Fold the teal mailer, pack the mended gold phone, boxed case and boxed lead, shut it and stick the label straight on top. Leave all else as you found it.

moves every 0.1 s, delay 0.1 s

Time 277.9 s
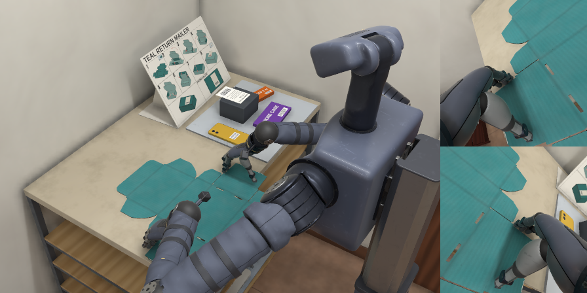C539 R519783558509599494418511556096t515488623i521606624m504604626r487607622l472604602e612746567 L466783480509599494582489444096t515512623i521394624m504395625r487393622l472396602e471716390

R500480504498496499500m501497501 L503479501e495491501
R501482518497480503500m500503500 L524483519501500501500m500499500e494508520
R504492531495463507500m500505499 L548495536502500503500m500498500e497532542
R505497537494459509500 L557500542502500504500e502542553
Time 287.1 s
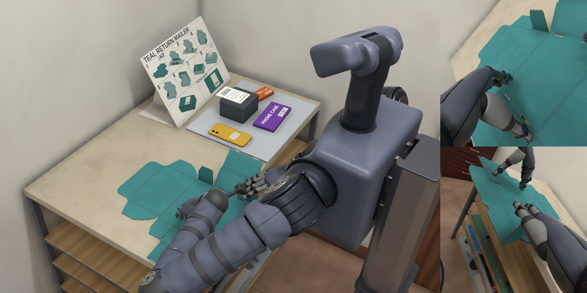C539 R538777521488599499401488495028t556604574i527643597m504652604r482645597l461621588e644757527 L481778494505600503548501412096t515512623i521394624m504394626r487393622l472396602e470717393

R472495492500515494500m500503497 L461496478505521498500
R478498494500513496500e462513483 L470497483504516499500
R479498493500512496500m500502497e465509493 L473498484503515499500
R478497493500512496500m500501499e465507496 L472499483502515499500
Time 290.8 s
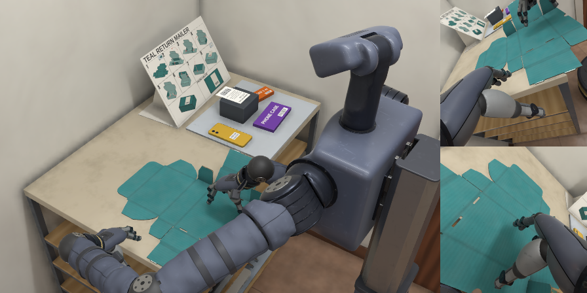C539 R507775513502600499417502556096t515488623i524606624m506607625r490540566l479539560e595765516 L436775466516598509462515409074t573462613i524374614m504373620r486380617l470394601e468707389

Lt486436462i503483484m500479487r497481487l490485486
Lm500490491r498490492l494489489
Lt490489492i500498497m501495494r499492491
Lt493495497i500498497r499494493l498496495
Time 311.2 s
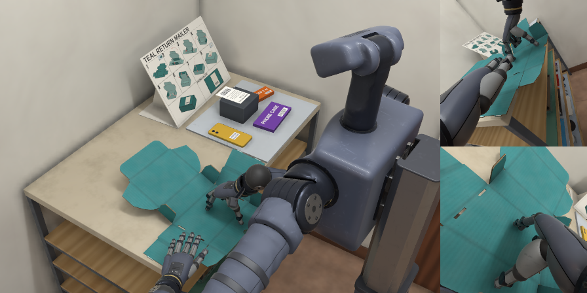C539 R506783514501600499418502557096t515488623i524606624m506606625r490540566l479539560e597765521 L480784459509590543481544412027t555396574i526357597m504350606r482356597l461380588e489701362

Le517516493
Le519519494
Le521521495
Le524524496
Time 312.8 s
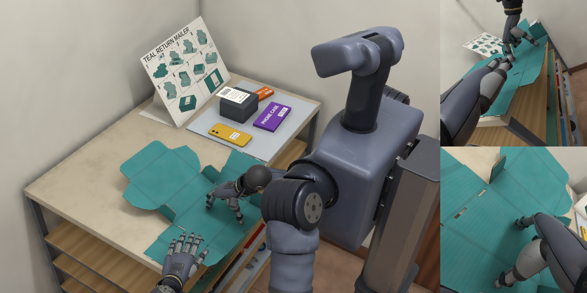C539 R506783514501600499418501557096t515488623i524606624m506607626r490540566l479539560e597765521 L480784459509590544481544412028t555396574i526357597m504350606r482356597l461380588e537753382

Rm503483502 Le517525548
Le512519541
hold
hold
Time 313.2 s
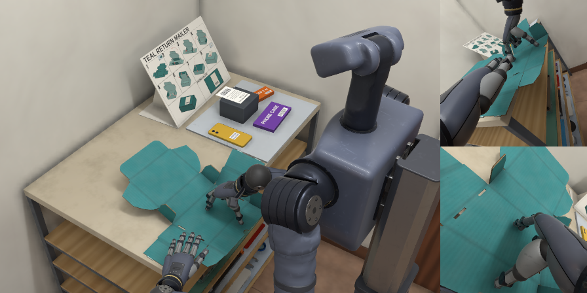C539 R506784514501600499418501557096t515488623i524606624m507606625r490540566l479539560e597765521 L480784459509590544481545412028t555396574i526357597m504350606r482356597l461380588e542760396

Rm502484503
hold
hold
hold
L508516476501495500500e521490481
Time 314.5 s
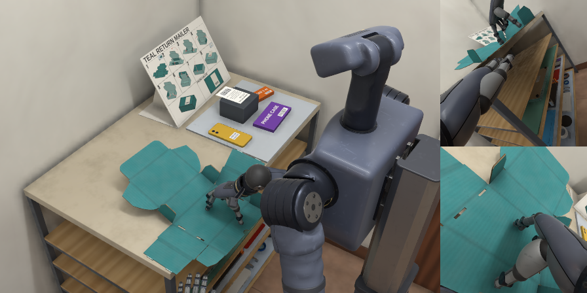C539 R506784514501600499418502557096t515488623i524606624m506607625r490540566l479539560e597765521 L485812450507585552487552416028t555396574i526357597m504350606r482356597l461380588e544758392

L490464516495507501500
L494457510494502502500r500501501l496496495
L502460510492497501500r500501501
L531474496491486500500i500499499r500500501l494497495
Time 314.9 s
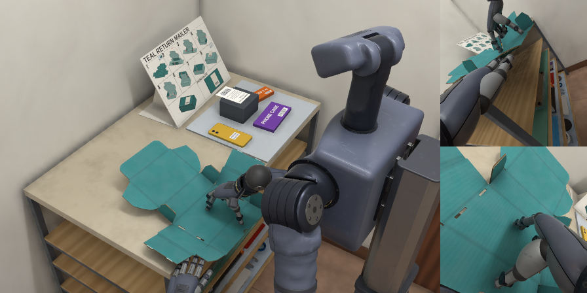C539 R506784514501600499418502557096t515488623i524606624m506607625r490540566l479539560e597765521 L482800457509589546479546414027t555396574i527357598m505351607r483357598l465380589e541757389

L556484482492476500500m499493491r500499500l497498497
L555484492493480500500i501498498m502492490r500499499e579469490
Rm503488504 L538483514495490500500l500498498e538476488
Rm502490503 L524494527498497500500i502498497m500501500r500497496e510485486
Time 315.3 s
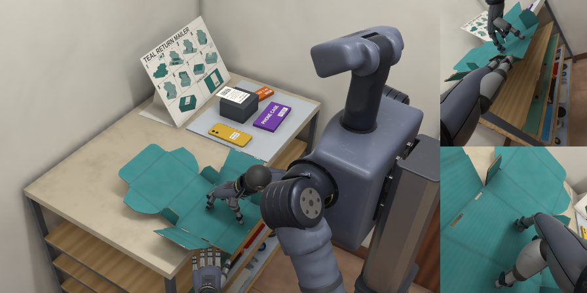C539 R507783514502600499418502557096t515488623i524606624m507602625r490540566l479539560e597765521 L502790455498594533503533406028t555396574i526357598m504349605r482358600l460378587e570745383

Rm502491503 L518507527m500501500r501496496l500500499e498491487
Rm502494503 L515516521496500499500m500501500r502497497l500499499e492498491
Rm503496503 L512520515493501499500m500494493r503499499l500500499e489503496
Rm503497503 L506518509494501500500i500500501e492504499
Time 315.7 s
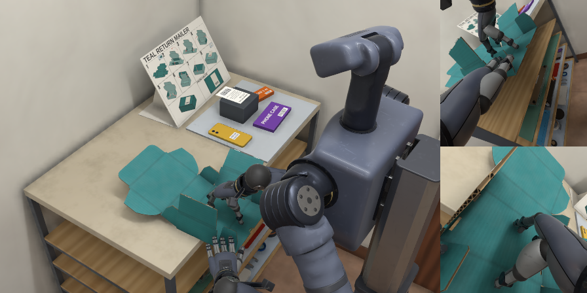C539 R506783514502600499418502557096t516488623i524606624m506600626r490540566l479539560e597765521 L509793465498595530506530405027t555396574i528356595m504352608r480352594l460377585e568744379

Rm503498503 L501514504i499501501m501494492r504501502e496503501
Rm503499502 Li499501502m501496494r504505507
Rm503500502 L502504499498502499500m501497495r504506509
Rt499500500m503501502 L514497493502504499500m501498495
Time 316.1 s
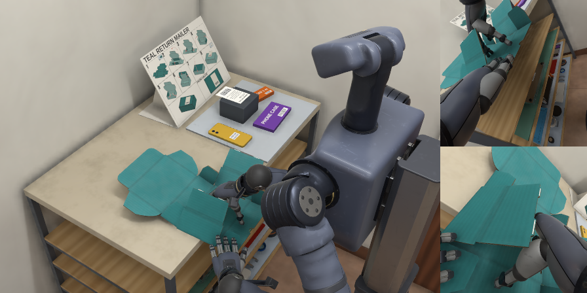C539 R506783514502600499418502557096t516487623i524606624m506601626r490540566l479539560e597765521 L510796466497596529506529404029t555396574i527356596m504347603r481349590l460378585e568743379

R501513497m503502502 L527493486506507499500i500499499e512475479
R502503492495502493500m503503502 L526501485509506500500i500499498m501501498r501502502e513476483
R502492486494504492500m503504502e483497495 L519517489510504500500m501498496r498499498e509488494
R508491482493503491500m503501501e486497501 L511538494510502499500m500499500
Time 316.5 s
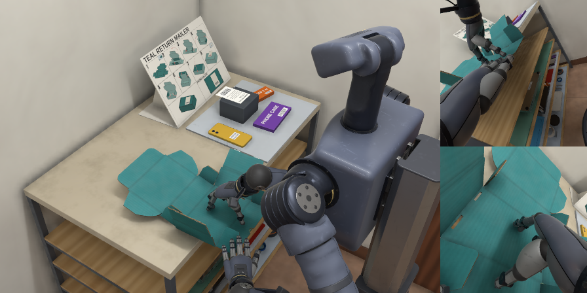C539 R507783513503600498419504559096t515487623i524606624m507605627r490540566l479539560e597765520 L519795462499593538500538407030t555396574i527356596m505346599r485355599l460377585e572736373

R516496483493501492500m500501499e496499499 L504550500508501499500i500499498r499499498e493518514
R514507489495500494500m498500498 L489534513505499500500i500499498m499501502e484523515
R507516496m497497499 L477508522501497500500m500502504r499499498
R502516500498499497500 L479480518m500502503
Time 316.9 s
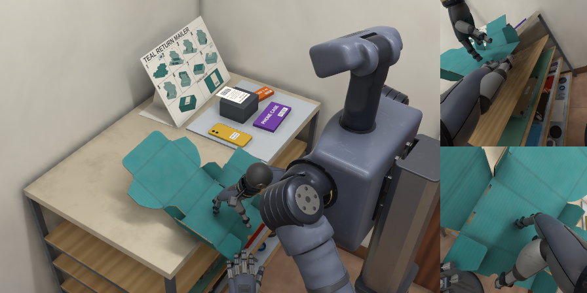C539 R511781506511599491421514560096t514487623i524606624m508610624r490540566l479539560e595764519 L519810465500587550499550413029t555396574i526359600m504345599r484356599l460377585e568743379

R501514501t501510502i500496501m498492502 L488463509
R501512501t501518502i500488501m499483502 L491463507r496499497
R501510502498500497500i500486501 L490473508i500498497r497497496
R501510502t500512500i500488500m499483502 L492485506r500496495
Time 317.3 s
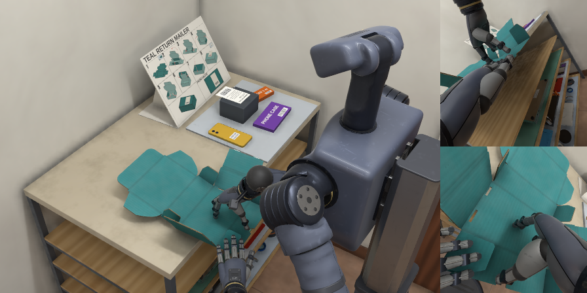C539 R511782506510599492421512560088t515500625i524598625m507608623r490540566l479539560e595765520 L513797469499587549501549413028t555396574i526359600m505347602r482357600l460377585e564741374

R502510501498500497500t499512500i499488500m499483502 L496494503i500497495
R503510500t500514500i499487500m499484502 L498498502i500497496r501498497
R503511500499500497500t500511500i500487500m499485502 Lr500498497
R502511500i500487500m499485502 L498499501i500500499
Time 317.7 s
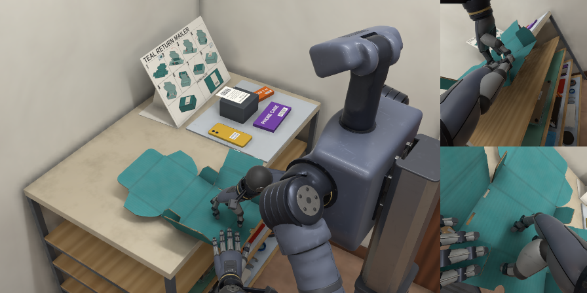C539 R510783507508599493421511560065t515514625i524587625m507600623r490540566l479539560e595764520 L511794471500587549501549413028t555396574i526358600m505347602r482355598l460377585e563742374

R502511500498500497500i500495500m499485502 L498499501i500499498r500498498
R502511500498501497500i500495500m499485502 L498499502i501497496l500501501
R502511500498501497500m500486502 L498499502i501497496r500498497
R502511501498500497500m500486502 L498499502i501496495r500498498l499500500
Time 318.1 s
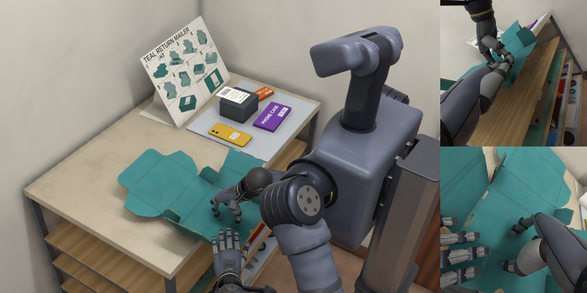C539 R508783508506600495421508560050t515520625i524576625m507593624r490540566l479539560e595764520 L511793471499587549501549413028t555396574i526359601m505347602r482354597l461378586e562742374

R502511501498500497500t500498500 L497496498499500500500i500497496r500500499
R502511501m500488501 L492482479495501500500r500501501
R502511500498500496500m499488501 L485469460490503500500i500497496
R501511500t500499500m499488501 L473467461489503500500r500501501e475477471
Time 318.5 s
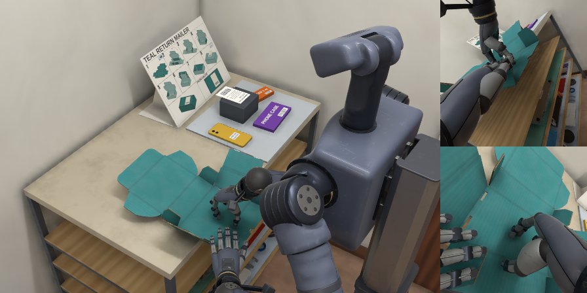C539 R508783509505600495420507560047t515518625i524574625m507587624r490540566l479539560e595764521 L509790468499589546500546411028t555396574i526359600m505347602r482354596l460378585e561740371

R501510501m499488501 L460472472490500500500
R499510503496500494500t500503499i500500501m500500501 L446479486492497499500
R497509504494500492500t500508499i500498500m500499501r500500498l500500498 L439484497493494497500
R496509505493500491500t501513498i499497500m500498501r500500497l501500497e487498504 L446486505490490491500
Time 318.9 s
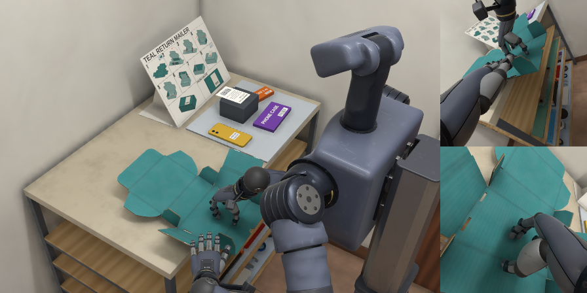C539 R506783510508600494420510560041t515519624i524570625m506580624r490540566l479539560e592764521 L490777454500595532501532405028t555396574i526358599m505347602r482355597l460378585e540735362

R496509505494500491500t501513498m500498501r500500497e486497508 L459486509488486484500e444505508
R496508506494500492500t500495501i501508502m500496502r500500502l500500502e486496509 L475485515485481476500e451512519
R496507506494500492500i501512502m501499503r500500502l500500502e487495509 L487482521483477470500e449511525
R496507506495500492500i501514503m501501504e487495509 L490480528481474466500e438504530
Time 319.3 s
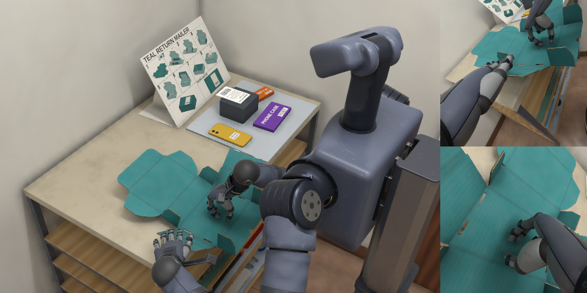C539 R504783511517598487422521559026t516526624i523563623m506571622r490540565l479539558e586762525 L476770458523596515529508405028t555396574i526358599m505347602r483355597l460378585e517739369

R495507506495501493500i502517502r500500501l500500501e488495509 L487479532480473463500e434500537
R496507505496501495500i502518502m500505504 L481479535481474464500e439500546
Ri502520503m500509504 L477479537482475466500e447499551
Ri502521503m500511504 L470481539482475466500e452496555
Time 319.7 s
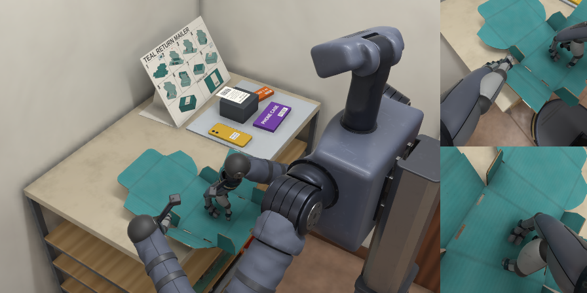C539 R503783512523596482424529558030t515520624i523565623m506566624r490540566l479539560e582760527 L471761471566575507554460426028t555396574i526358599m505347602r482355597l460378585e490738387

Ri502522503m500513504 L463483542481473464500e455491560
Ri503524502m500514504 L458486543481474465500e458482557
Ri503525502m500515504 L455491541482476468500e463475552
Ri503526502m501516503 L458495534485479473500e472475546
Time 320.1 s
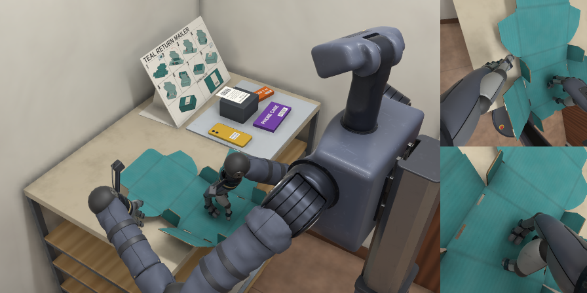C539 R503783512523596482424529558033t515520624i523567624m506568625r490540566l479539560e582761527 L457752488591536521542417463028t555396574i526358599m505347602r482355597l460378585e472731412

Ri503526501m501517503 L474498520492487484500e486485527
Ri503525501 L490500507497495495500
Ri503524500m501514502
Ri503522500
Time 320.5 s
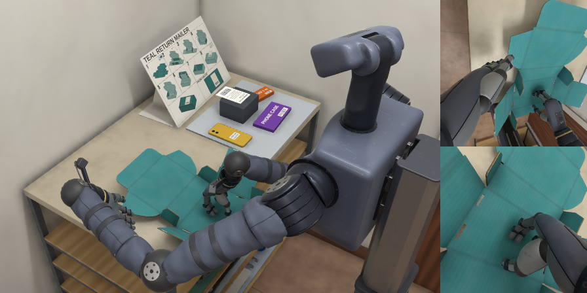C539 R502782512522596482424528558039t515520624i523574625m506575625r490540566l479539560e582760527 L448750496592520533528407478028t555396574i526358599m505347602r482355597l460378585e468727419

hold
Rm501510502
Ri504520500 L496502502
L496503502
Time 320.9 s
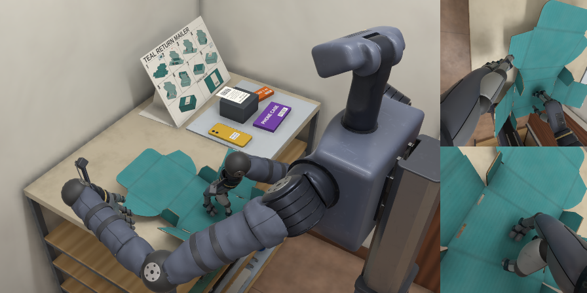C539 R503782512522596482424528558041t515520624i524575625m506576625r490540566l479539560e582760527 L448750496592521533529407478028t555396574i526358599m505347602r482355597l460378585e468727419

Rm500509502 L496503503
hold
hold
Ri503520501
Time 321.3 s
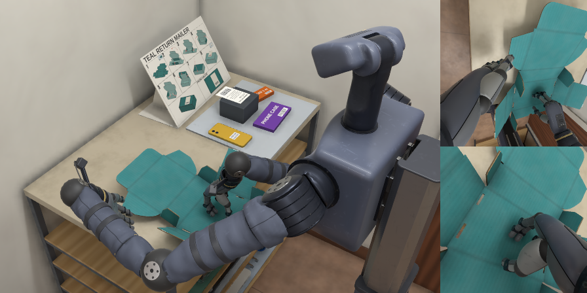C539 R503782512522596482424528558040t515520624i524575625m506576625r490540566l479539560e582760527 L448751496592521533529407478028t555396574i526358599m505347602r482355597l460378585e468727420

Rm500508503 L498501501i500499498
Lt514509503i499502501m500501501
Rm500507502 Lt530537517i498504503m500503502r501502502l501499500
Ri504520500 Lt523570533i496508504m499514506r503506505l504499500
Lt488596537i496504501m499520505r504508505l507498499
Rm500507502 Lt443600520m500513502r504508504l508498498
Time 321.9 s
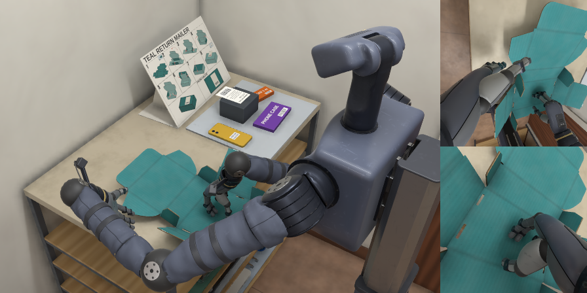C539 R502782512522596482424528558040t515520624i524574626m506576626r490540566l479539560e582760527 L448751496592521533529407478056t583430591i524364606m504353606r484358600l461377585e468727420

Lt438570502i499503500r502505501
Rm500506502 Lt457539490m500503500r501503500
Lt481516490r500503501
Lt494507494i500500501l501500500
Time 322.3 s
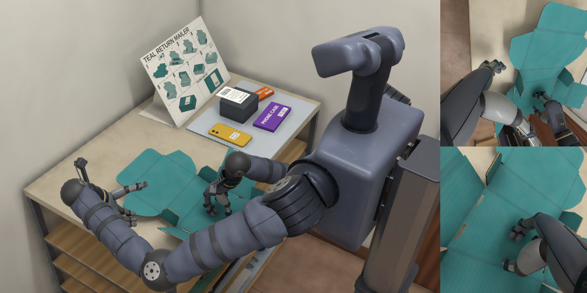C539 R502782513522596482424528558040t515520625i524574626m506575626r490540566l479539560e582760527 L448751496592521533529407478096t522530613i521370606m504367608r487367603l468375583e468727420

Lt496502497r500502501
Rm500506502 Lt512491506i501498499m500499500
Rm500505502 Lt545464510i502494496m500493500r499498499
Lt565430498i504492494m500487499r498493497l497501501
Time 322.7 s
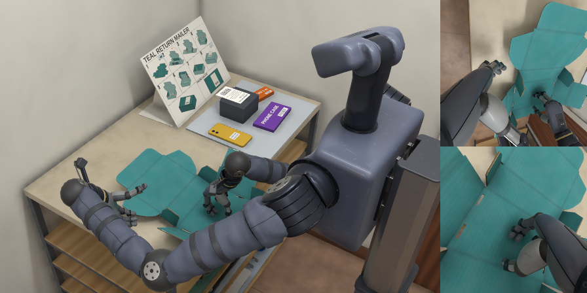C539 R502782513522596482424528558040t515520624i524574626m506575626r490540566l479539560e582760527 L448751496592521533529407478096t523532611i522369606m504368608r487369605l469375583e468727420

Lt552404476i504490493m500483496r497491497l494501502
Lt507400460i503494496m500488496r496489494l492502501
Rm500505501 Lt475426467i502496496
Ri504521499 Lt471462483m501498499l497501500
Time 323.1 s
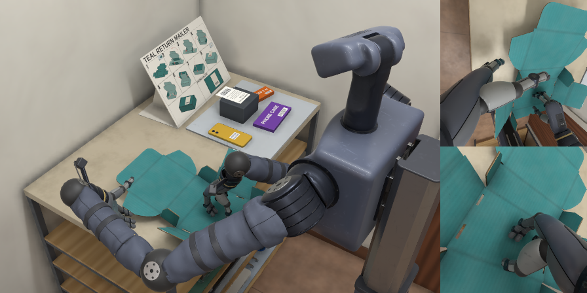C539 R502782513522596482424528558040t515520625i524574626m506575626r490540566l479539560e582760527 L448751496592521533529407478052t581421585i526358599m504349604r483357599l462377585e468727420

Rm500504501 Lt482487496m501498498
Rt500497500i504524499m500507501 L500501500501501501500t492496500m500498498
R502511500t500488500i503534497m500517501 L512495487508512512500
R504510499500500498500t500480500i503545493m500529500 L527489472517524525500t498499500
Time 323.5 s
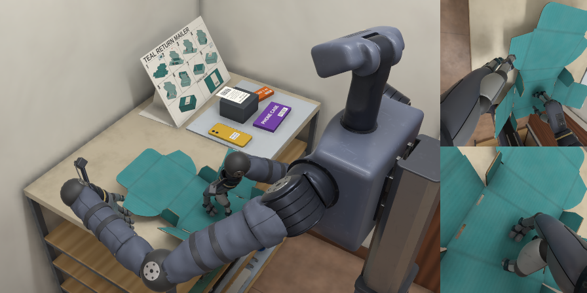C539 R502782513522596482424528558041t515518625i524574625m506575625r490540566l479539560e582760527 L449750495592523531531408476030t557397575i527357597m504347602r482355597l460377585e469728416

R505509498501500499500t500475499i503554486m500540497 L531490463521530532500
R504510499t500479498i502551483m500544494 L528496461522531533500
R502512501500500498500i501536484m500537492 L523505464522531533500
R503511501i498496504m500536493 L520513467521531532500
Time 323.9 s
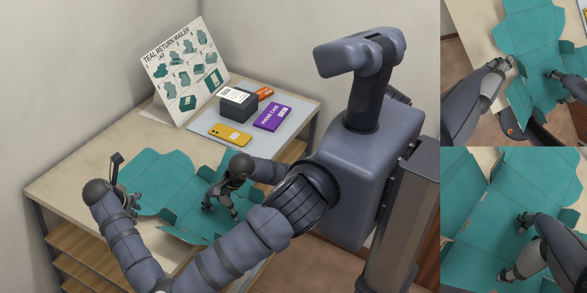C539 R504781511520597484423525559096t515491624i526627612m506596624r490540566l479539560e584761527 L461748478579561505548443433029t556396575i527357597m504347602r482355597l460377585e477726391

R503510502499500498500i498482512m500536492 L516518470520529530500t501500500
R503510502499500498500i499481511 L511522474519527528500
R503511501i499485507m500524493 L507524478519527528500t501500500e532490461
R502510501498500497500m501512497 L504526480520529530500t499500500e537499468
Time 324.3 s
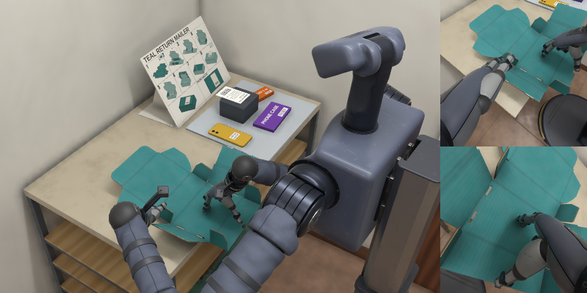C539 R505781510517598487422522559096t515488623i524611622m506623619r490540566l479539560e586762527 L467757465544590501529487405030t557397575i527357597m504347602r482355597l460377585e490722371

R503508501498500498500m501503501 L503528483519528530500e541512478
R504507500498500498500m501495504 L503531487516524526500t499500500
R504506499499500497500i499497501m500489506 L504538490511517518500
R504506498499500497500m500485507 L505547491505509510500
